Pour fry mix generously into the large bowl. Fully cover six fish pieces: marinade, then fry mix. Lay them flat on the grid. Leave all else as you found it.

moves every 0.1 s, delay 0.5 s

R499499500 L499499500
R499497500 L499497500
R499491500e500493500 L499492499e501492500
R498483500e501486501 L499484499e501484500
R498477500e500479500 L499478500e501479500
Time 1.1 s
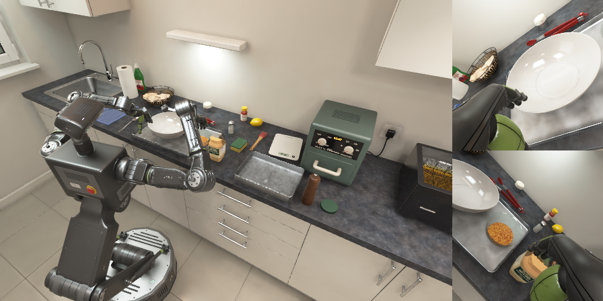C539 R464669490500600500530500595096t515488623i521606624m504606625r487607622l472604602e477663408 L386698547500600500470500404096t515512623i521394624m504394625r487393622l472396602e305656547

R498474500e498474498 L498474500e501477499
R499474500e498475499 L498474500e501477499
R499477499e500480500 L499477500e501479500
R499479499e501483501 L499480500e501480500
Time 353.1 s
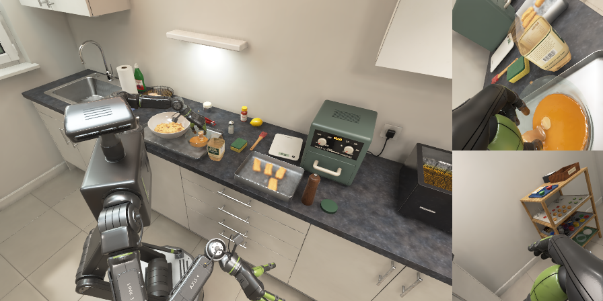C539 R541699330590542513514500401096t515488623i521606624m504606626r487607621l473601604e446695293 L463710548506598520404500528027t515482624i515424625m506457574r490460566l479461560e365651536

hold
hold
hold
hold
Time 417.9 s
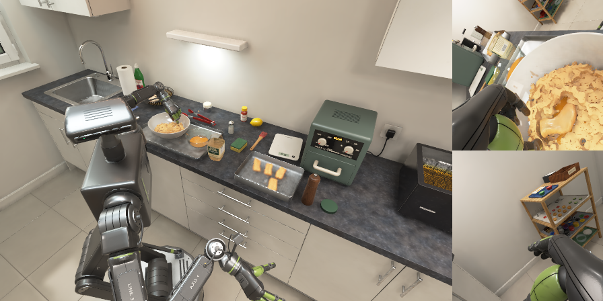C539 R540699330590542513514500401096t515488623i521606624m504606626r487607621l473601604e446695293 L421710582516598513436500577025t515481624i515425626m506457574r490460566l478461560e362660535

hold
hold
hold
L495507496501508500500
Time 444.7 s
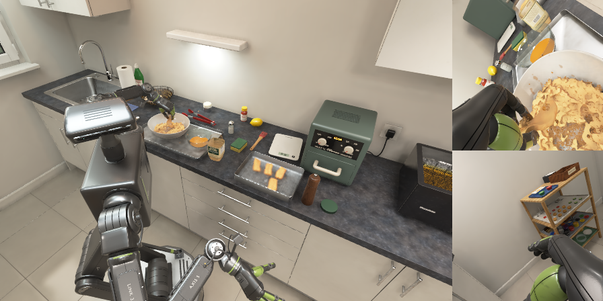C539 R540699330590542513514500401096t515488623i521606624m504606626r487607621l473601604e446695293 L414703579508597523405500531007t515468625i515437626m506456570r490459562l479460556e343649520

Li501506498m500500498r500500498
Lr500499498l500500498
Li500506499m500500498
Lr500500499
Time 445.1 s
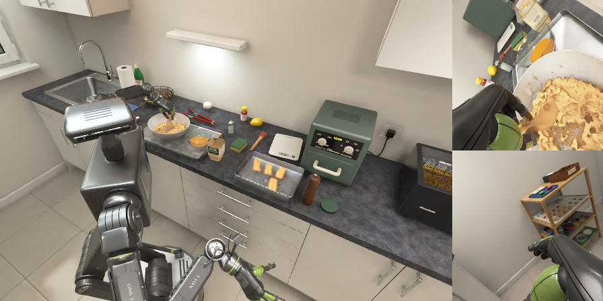C539 R540699330590542513514500401096t515488623i521606624m504606626r487607621l473601604e446695293 L414703579508597523405500531007t515469624i516437626m506456571r490459564l479460557e343649521

hold
hold
Li501505499
Lt501496499i501504499m500500501r500500501l501500501
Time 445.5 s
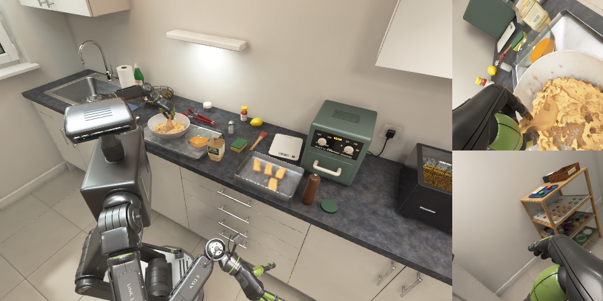C539 R540699330590542513514500401096t515488623i521606624m504606626r487607621l473601604e446695293 L414703579508597523405500531006t515468625i516438625m506456569r490459562l478460556e343649520

Lt500496499m500500502
Lr500500502l501500502
Lt500497499i500504499m500500502
Lm500500502
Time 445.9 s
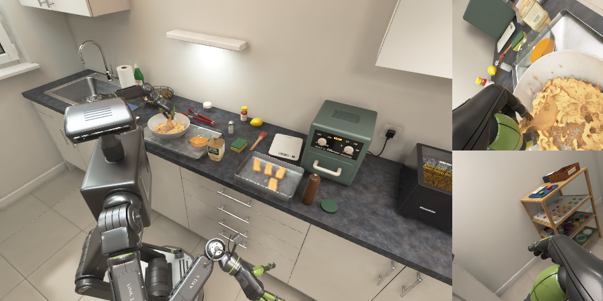C539 R540699330590542513514500401096t515488623i521606624m504606626r487607621l473601604e446695293 L414703579508597523405500531006t515468625i515438626m507456568r490459561l478460555e343649520

Lr500500501l500501501
hold
hold
Lm500500501l500500501
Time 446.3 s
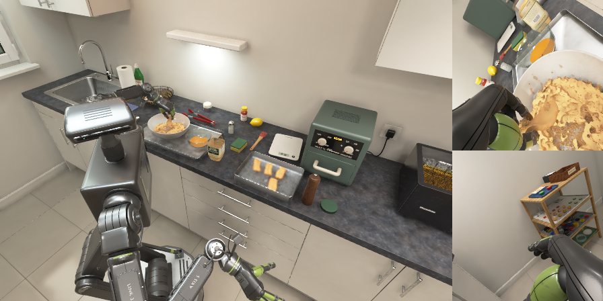C539 R540699330590542513514500401096t515488623i521606624m504606626r487607621l473601604e446695293 L414703579508597523405500531006t515468625i516437626m507456570r490459563l479460557e343649520

Lr500500501
hold
hold
hold
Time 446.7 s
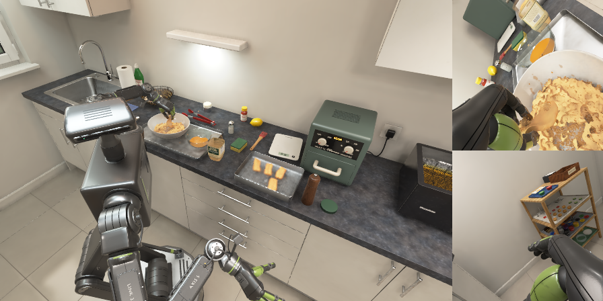C539 R540699330590542513514500401096t515488623i521606624m504606626r487607621l473601604e446695293 L414703579508597523405500531007t515469625i515437626m507456572r490459564l479461558e343649521

hold
hold
hold
hold
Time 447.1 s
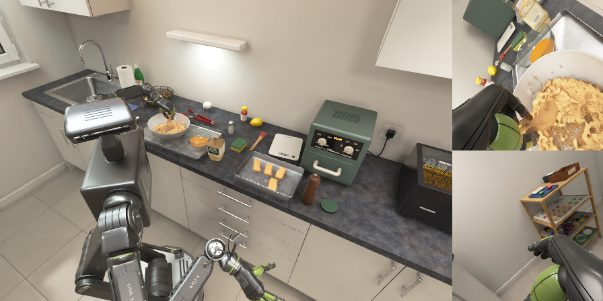C539 R540699330590542513514500401096t515488623i521606624m504606626r487607621l473601604e446695293 L414703579508597523405500531007t515469625i515437626m507456573r490459565l479461559e343649521

hold
hold
hold
hold
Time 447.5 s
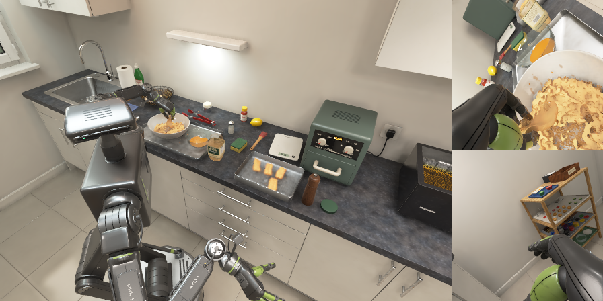C539 R540699330590542513514500401096t515488623i521606624m504606626r487607621l473601604e446695293 L414703579508597523405500531007t515469625i515437626m507456573r490459565l479461559e343649521

hold
hold
hold
hold
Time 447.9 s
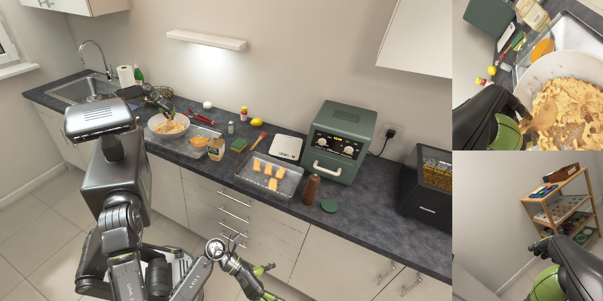C539 R540699330590542513514500401096t515488623i521606624m504606626r487607621l473601604e446695293 L414703579508597523405500531007t515469625i515437626m507456573r490459565l479461559e343649521

hold
L502485498
L504468496
L505456494
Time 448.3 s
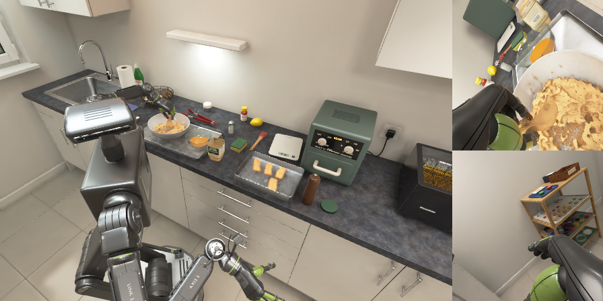C539 R540699330590542513514500401096t515488623i521606624m504606626r487607621l473601604e446695293 L414703579508597523405500531007t515469625i515437626m507456573r490459565l479461559e343649521

L507450493
L511448491500501501500
L519453489501503501500e510484506
L534470486502506501500e515487511
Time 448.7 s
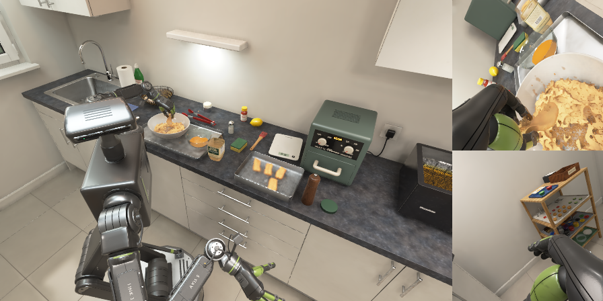C539 R540699330590542513514500401096t515488623i521606624m504606626r487607621l473601604e446695293 L415698579508597524405500531007t515469625i515437626m507456573r490459565l479461559e343648520

L549487482502509501500e522493518
L555497481502510501500
L556500481502511501500
L555499480502511500500
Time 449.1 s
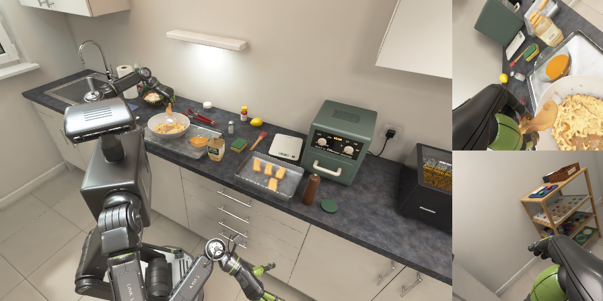C539 R540699329590542513514500401096t515488623i521606624m504606626r487607621l473601604e446695293 L419677576507597524405499532007t515469625i515437626m507456573r490459565l479461559e345642520

L554499478502510500500
L553499474502508500500
L551499471502506500500
L548499468502504501500
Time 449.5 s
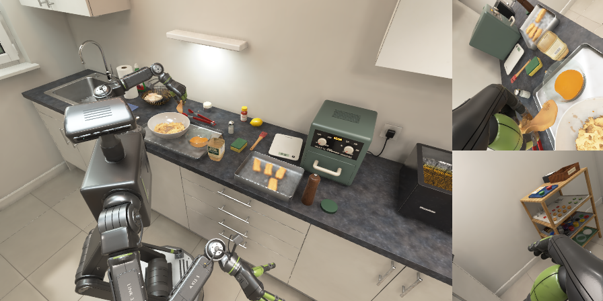C539 R540699329590542513514500401096t515488623i521606624m504606626r487607621l473601604e446695293 L440671568509596526410496544007t515469625i515437626m507456573r490459565l479461559e354639527

L546499464
L544499462501501500500
L542499460501500500500
L540499458501498500500
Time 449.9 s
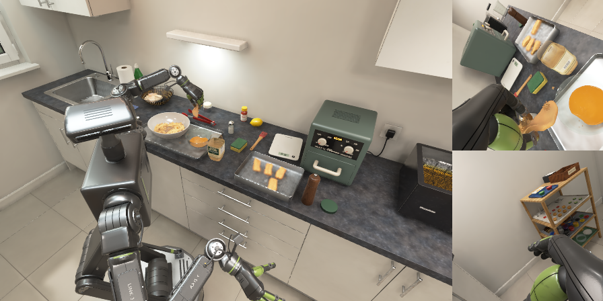C539 R541699330590543513514500401096t515488623i521606624m504606626r487607621l473601604e446695293 L464672558512596527417494556007t515469625i515437626m507456573r490459565l479461559e370643538

L539498455501497500500
L537498454501496500500
L535499453501496500500
L533499452500495500500
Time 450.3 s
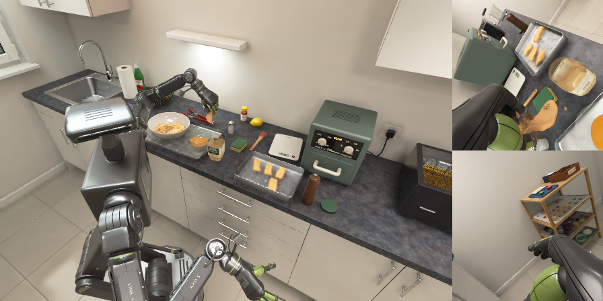C539 R541699330590543513514500401096t515488623i521606624m504606626r487607621l473601604e446695293 L484672542511595529419492558007t515469625i515437626m507456573r490459565l479461559e393656544

L532499452500494499500
L531500452500493499500
L531499451500493500500
L531499451500493500500
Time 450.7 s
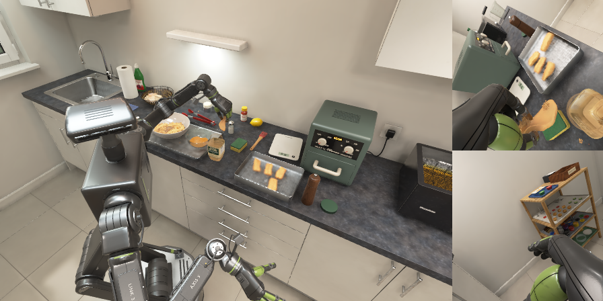C539 R541699330590543513514500401096t515488623i521606624m504606626r487607621l473601604e446695293 L502672522509595530416491554007t515469625i515437626m507456573r490459565l479461559e418666542

L531499452500493500500
L531499452500494500500
L531501453500494499500
L528507456500494499500
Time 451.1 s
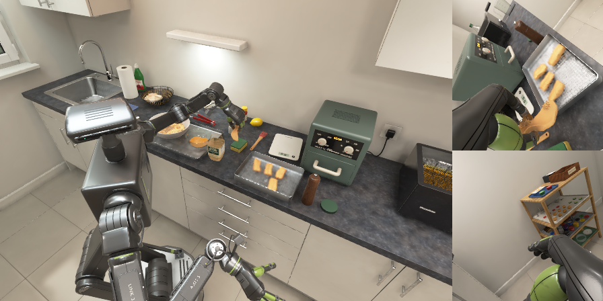C539 R541699329590543513514500401096t515488623i521606624m504606626r487607621l473601604e446695293 L516672501507595531411491545007t515469625i515437626m507456573r490459565l479461559e440667533

L525515462500494499500e522499468
L516528476e510508483
L507539490
L502545498499500500500
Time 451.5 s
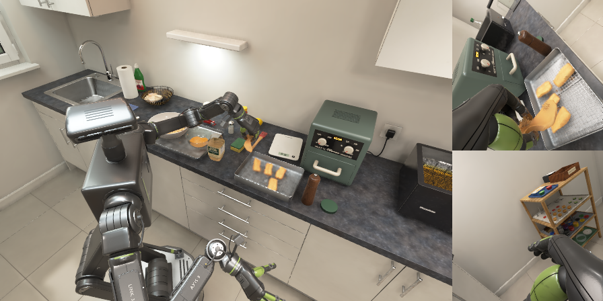C539 R541699329590543513514500401096t515488623i521606624m504606626r487607621l473601604e446695293 L530672479503595532407490536007t515469625i515437626m507456573r490459565l479461559e459664517

L501541501
L500525501
L499508500
hold
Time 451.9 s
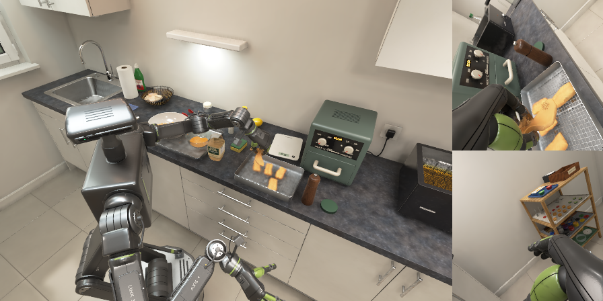C539 R541699329590543513514500401096t515488623i521606624m504606626r487607621l473601604e446695293 L540681464501594533405491529007t515469625i515437626m507456573r490459565l479461559e468664504

hold
hold
hold
L498499502
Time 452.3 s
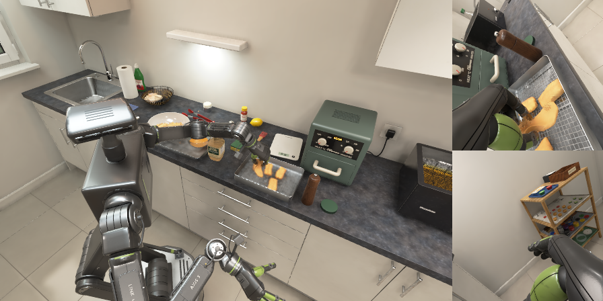C539 R541699329590543513514500401096t515488623i521606624m504606626r487607621l473601604e446695293 L541696464501595532405491529007t515469625i515437626m507456573r490459565l479461559e466674505

L497498503
hold
hold
hold
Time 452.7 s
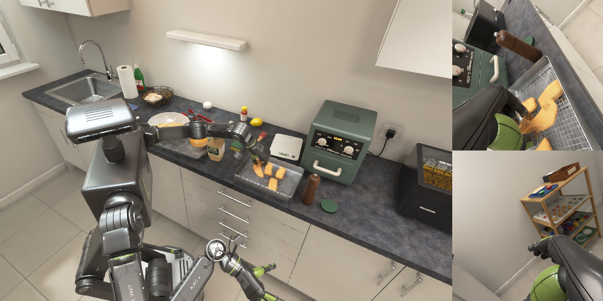C539 R541699329590543513514500401096t515488623i521606624m504606626r487607621l473601604e446695293 L541696464501595532405491530007t515469625i515437626m507456573r490459565l479461559e466674505

hold
Le500495502
Le499488506
Le499481508
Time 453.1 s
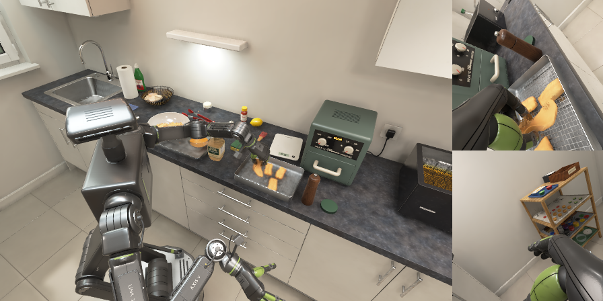C539 R541699329590543513514500401096t515488623i521606624m504606626r487607621l473601604e446695293 L540696464501595532405491530007t515469625i515437626m507456573r490459565l479461559e466674505

Le498478509
Le498477508
Le497475508
Le498480505
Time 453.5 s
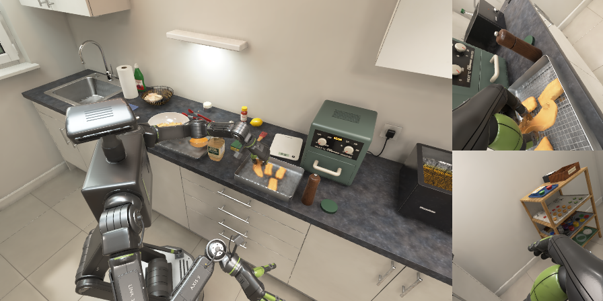C539 R541699329590543513514500401096t515488623i521606624m504606626r487607621l473601604e446695293 L540696464501595532405491530007t515469625i515437626m507456573r490459565l479461559e466673506

hold
hold
hold
hold
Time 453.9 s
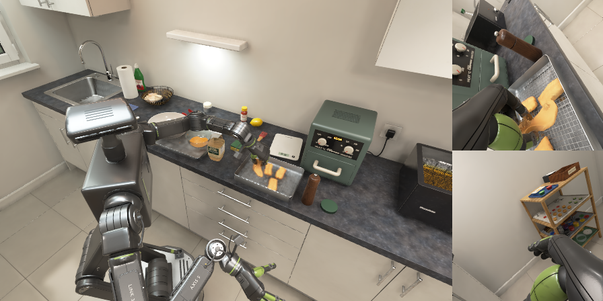C539 R541699329590543513514500401096t515488623i521606624m504606626r487607621l473601604e446695293 L540696464501595532405491530007t515469625i515437626m507456573r490459565l479461559e465664510

hold
L498502501
L499518500
L501535500e499514500
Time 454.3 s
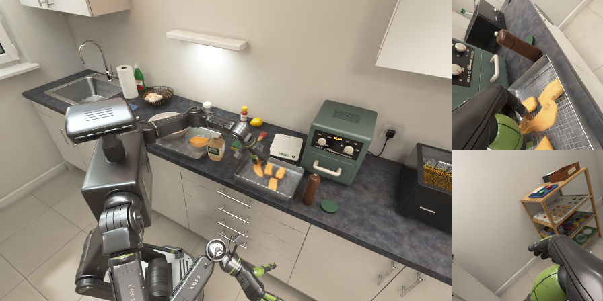C539 R541699329590543513514500401096t515488623i521606624m504606626r487607621l473601604e446695293 L540696464501595532405491530007t515469625i515437626m507456573r490459565l479461559e465659511

L501539501
L501533502
L501525503
L500519504
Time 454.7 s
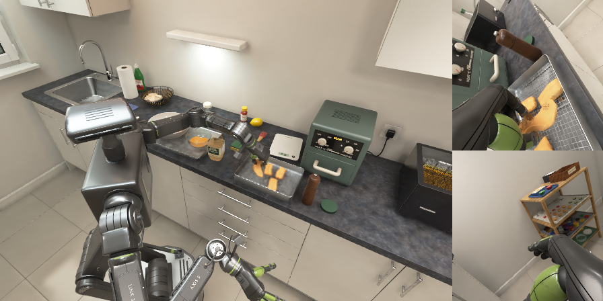C539 R541699329590543513514500401096t515488623i521606624m504606626r487607621l473601604e446695293 L540697464501595532405491530007t515469625i515437626m507456573r490459565l479461559e465659511

L500515505
L499512505
L499507503
hold
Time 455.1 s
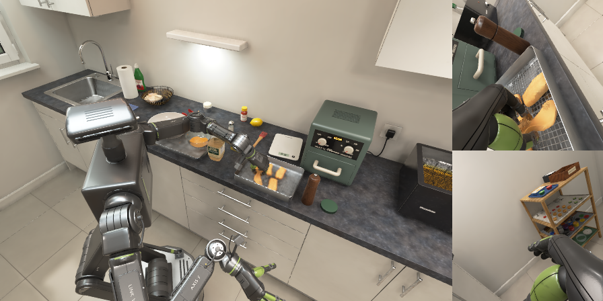C539 R541699329590543513514500401096t515488623i521606624m504606626r487607621l473601604e446695293 L541713464501595532405491530007t515469625i515437626m507456573r490459565l479461559e464666511

hold
hold
hold
hold
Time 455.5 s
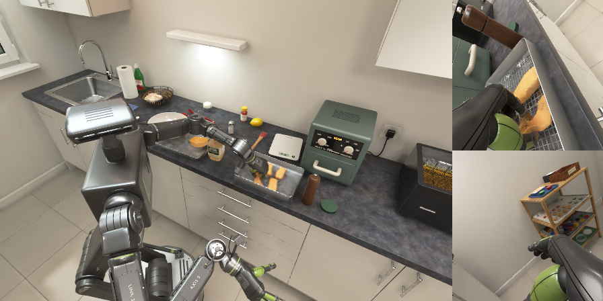C539 R541699329590543513514500401096t515488623i521606624m504606626r487607621l473601604e446695293 L541720466501595532405491530007t515469625i515437626m507456573r490459565l479461559e463670511

L499498500
hold
L499499500500499500500
hold
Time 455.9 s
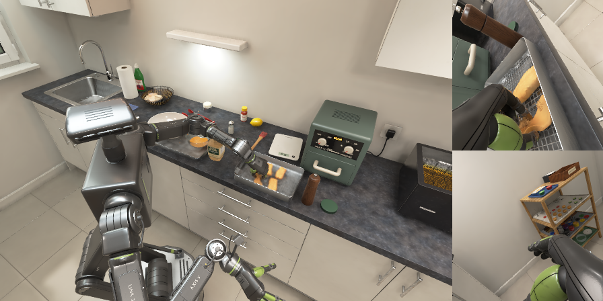C539 R541699329590543513514500401096t515488623i521606624m504606626r487607621l473601604e446695293 L541720466501595532405491530007t515469625i515437626m507456573r490459565l479461559e463670511

hold
hold
hold
hold
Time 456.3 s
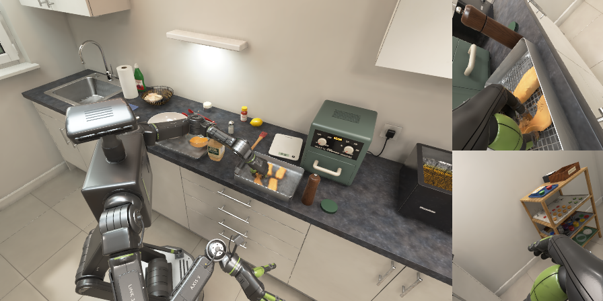C539 R541699329590543513514500401096t515488623i521606624m504606626r487607621l473601604e446695293 L541720466501595532405491530007t515469625i515437626m507456573r490459565l479461559e463670511

hold
hold
hold
hold
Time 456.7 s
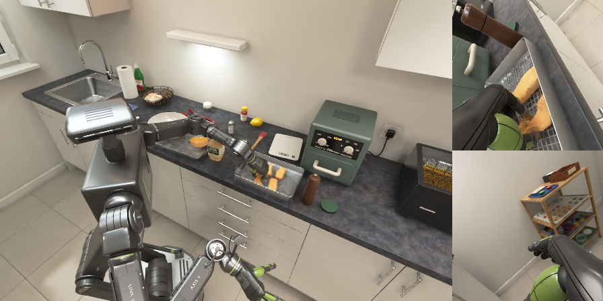C539 R541699329590543513514500401096t515488623i521606624m504606626r487607621l473601604e446695293 L541720465501595532405491529007t515469625i515437626m507456573r490459565l479461559e463670511

Lt500498500i500502499
Lt500504500i500496500m500500501r500501501
Lt501510500i500491500l500500501
Lt501510499i500490499m500500501
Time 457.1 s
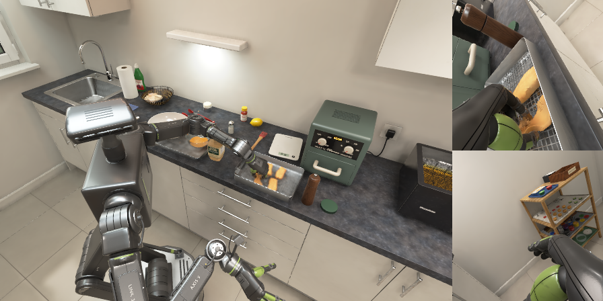C539 R541699329590543513514500401096t515488623i521606624m504606626r487607621l473601604e446695293 L541720465501595532405491529007t515469625i515437626m507456573r490459565l479461559e463670511

hold
Lt500504500
Li500499500
hold
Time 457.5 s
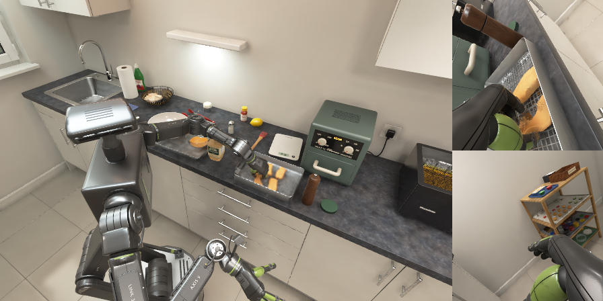C539 R541699329590543513514500401096t515488623i521606624m504606626r487607621l473601604e446695293 L541720465501595532405491529011t514471625i515435626m507456573r490460565l479461559e463670511

hold
hold
L499492501
L499483501
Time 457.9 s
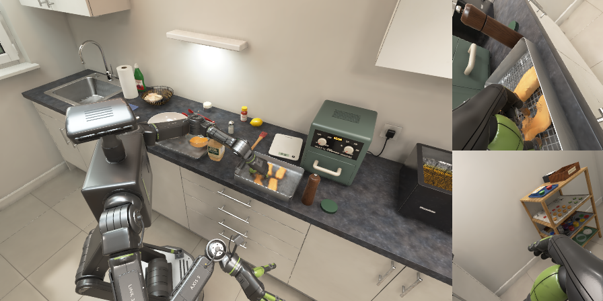C539 R541699329590543513514500401096t515488623i521606624m504606626r487607621l473601604e446695293 L541720465501595532405491529024t515480624i515426625m507456574r490460566l479461559e463670511

L498471500500499499500
L498460500500497500500
L494453507500494501500e502476501
L486452518500491501500e495473510
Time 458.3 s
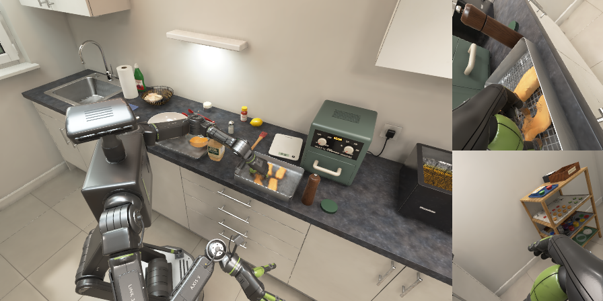C539 R541699329590543513514500401096t515488623i521606624m504606626r487607621l473601604e446695293 L541720465501595532405491529024t515481625i515426625m507456574r490460566l479461559e463670511

L476463533500490501500
L465480546500490501500
L460489554500491501500
L459494556500491502500
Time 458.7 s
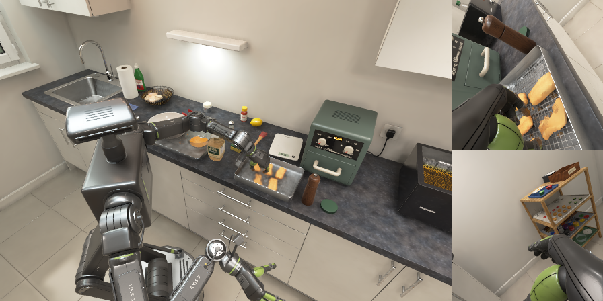C539 R541699329590543513514500401096t515488623i521606624m504606626r487607621l473601604e446695293 L541705466500595532404491526024t515481625i515426625m507456574r490460566l479461559e464665511

L460494556500491502500e456496533
L460494554500491501500
L460494554500490501500
L459495555500490502500
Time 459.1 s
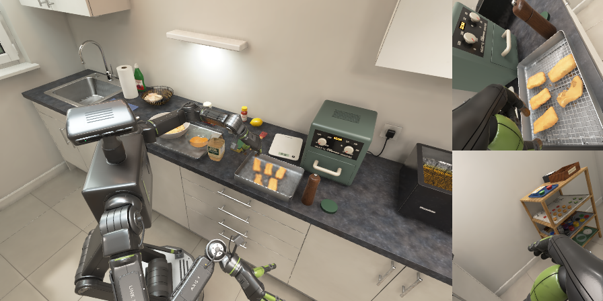C539 R541699329590543513514500401096t515488623i521606624m504606626r487607621l473601604e446696293 L530692482494595532401490511024t515481625i515426625m507456574r490460566l479461559e457657520

L460493555500491501500
L460493554500491501500
L460493554500491501500
L460493554500491501500
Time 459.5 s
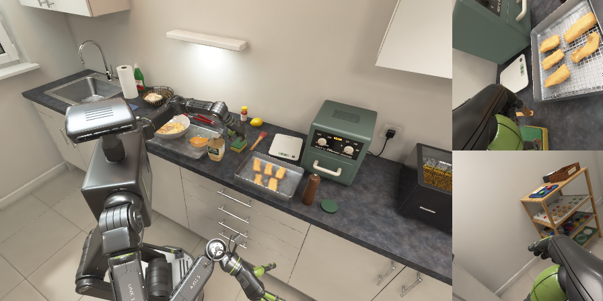C539 R541699329590542513514500401096t515488623i521606624m504606626r487607621l473601604e446695293 L512689506489595531401489498024t515481625i515426625m507456574r490460566l479461559e437656535

L460493554501491501500
L460493554501491501500
L460493554500491501500
L460493554500491501500
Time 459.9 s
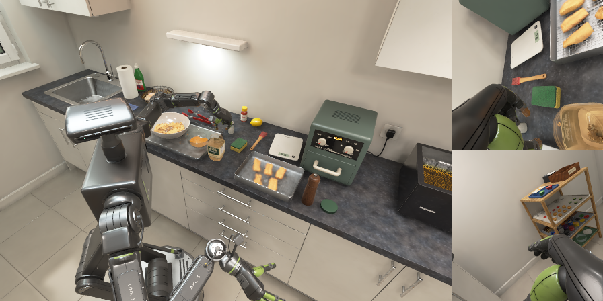C539 R541699329590542513514500401096t515488623i521606624m504606626r487607621l473601604e446695293 L494687530483594528402487483024t515481625i515426625m507456574r490460566l479461559e414656543

L460493554500490501500
L461493554500490501500
L461493553501491501500e484501497
L461493553501491501500e489502498
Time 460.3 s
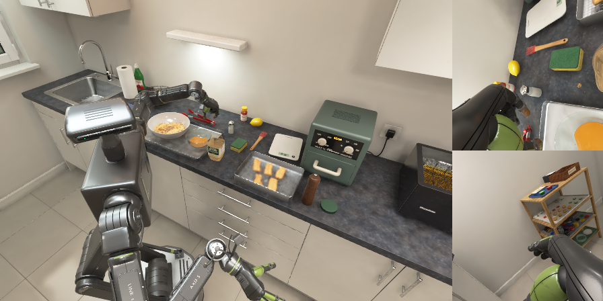C539 R541699330590543513514500401096t515488623i521606624m504606626r487607621l473601604e446695293 L477684555478594526406486470024t515481625i515426625m507456574r490460566l479461559e394655544

L465493547501492501500e494501498
L473495536501494501500e497499499
L484497521501496501500e500501501
L494497507
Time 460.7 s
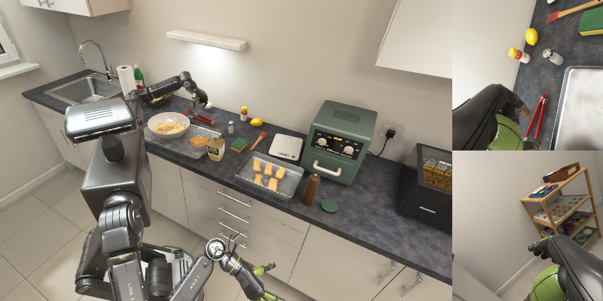C539 R541699330590542513514500401096t515488623i521606624m504606626r487607621l473601604e446695293 L462682576473594522411485458024t515481625i515426625m507456574r490460566l479461559e382654542

hold
hold
hold
L500499499
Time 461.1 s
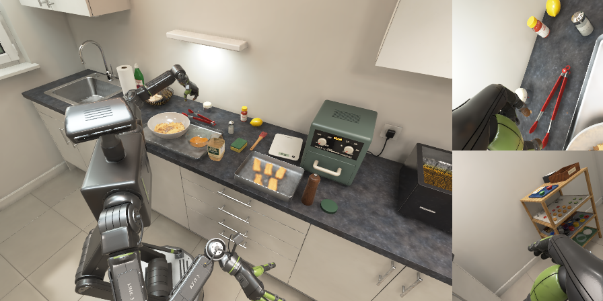C539 R540699330590542513514500401096t515488623i521606624m504606626r487607621l473601604e446695293 L445679598469593519417484447024t515481625i515426625m507456574r490460566l479461559e379654542

hold
L501499498
hold
L501499498
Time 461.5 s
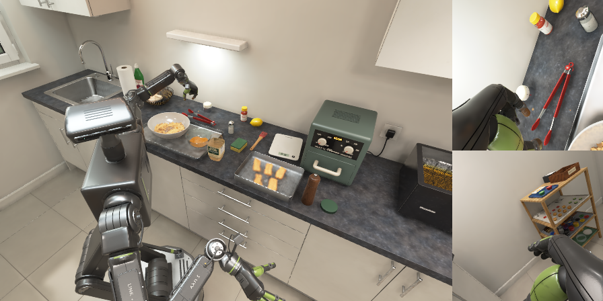C539 R541699330590543513514500401096t515488623i521606624m504606626r487607621l473601604e446695293 L445679599469593519417484446024t515481625i515426625m507456574r490460566l479461559e379655542

hold
hold
hold
B499502500
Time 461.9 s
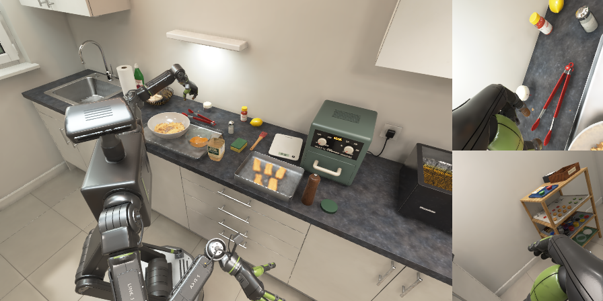C539 R541699330590542513514500401096t515488623i521606624m504606626r487607621l473601604e446695293 L445679599469593519417484446024t515481625i515426625m507456574r490460566l479461559e379655542

B496506500
B491513500
B485521499
B480528499
